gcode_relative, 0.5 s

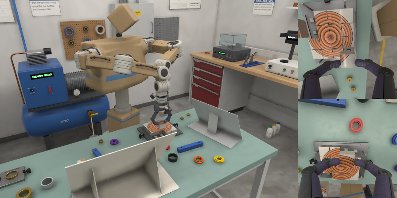R 437 -90 97, 0 0 -100, -36 -93 0, 31, tips 0 -25 131, 0 23 131. L 357 27 98, 0 0 -100, -93 36 0, 31, tips 0 25 130, 0 -23 131. Base. Camera 1073 -913 728, -60 68 -41, 75 66 -1

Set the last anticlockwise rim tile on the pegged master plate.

T1 G91 G1 X2.9 Y2.1 Z-25.1 A0.3 B-0.3 C0.5 S16.4
T2 G91 G1 X-5.1 Y7.4 Z-25.5 A0.0 B0.1 C1.3 S16.1
